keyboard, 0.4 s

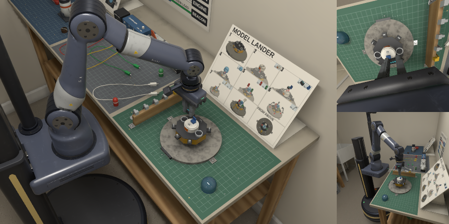R 67 947 875, 0 100 1, -69 -1 73, 19. Base. Camera 1096, 0 74 68, 100 1 0

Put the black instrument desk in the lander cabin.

> d2 f25 s17 e5 x19
